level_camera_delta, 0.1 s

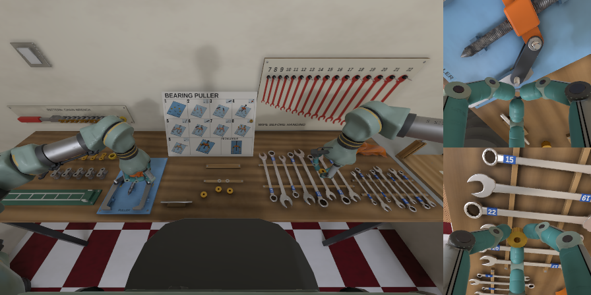R 383 466 319, 0 100 0, 40 0 92, 19, tips 0 -17 146, 15 9 146, -16 9 146. L -295 505 311, 0 100 0, 1 0 100, 9, tips 0 12 132, 10 -6 133, -12 -7 133. Base. Head 0 46. Camera 568, 0 73 69, 100 0 0

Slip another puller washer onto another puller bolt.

R500500500500500500485t499511496i487493493m515493492 L498506500500500501491t500497498i497501498m504503497 B500500500
